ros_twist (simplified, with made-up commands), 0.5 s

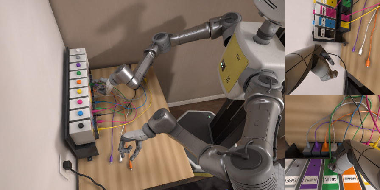R 830 6 153, 95 -28 -17, -8 30 -95, 1, tips 17 38 134, 18 62 136, 7 49 68, -11 46 60. L 606 418 175, 17 64 -75, -97 26 0, 12, tips 15 -31 134, 16 -70 136, 6 -47 80, -11 -43 71. Base. Camera 568 691 966, -2 -61 -79, -100 -3 4

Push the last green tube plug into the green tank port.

right_twist: {linear: {x: -0.005, y: 0.002, z: 0.003}, angular: {x: 0.00, y: 0.00, z: 0.00}}
right_gripper: {position: 0.003}
right_thumb: {thumb_x: -0.007, thumb_y: -0.059, thumb_z: 0.023}
right_index: {index_x: -0.010, index_y: 0.059, index_z: 0.029}
right_middle: {middle_x: 0.000, middle_y: 0.000, middle_z: 0.003}
right_ring: {ring_x: 0.000, ring_y: 0.000, ring_z: 0.000}
left_twist: {linear: {x: 0.000, y: 0.000, z: 0.000}, angular: {x: 0.00, y: 0.00, z: 0.00}}
left_gripper: {position: 0.011}
left_thumb: {thumb_x: 0.000, thumb_y: 0.000, thumb_z: 0.000}
left_index: {index_x: 0.000, index_y: 0.000, index_z: 0.000}
left_middle: {middle_x: 0.000, middle_y: 0.000, middle_z: 0.000}
left_ring: {ring_x: 0.000, ring_y: 0.000, ring_z: 0.000}
cmd_vel: {linear: {x: 0.000, y: 0.000}, angular: {z: 0.000}}
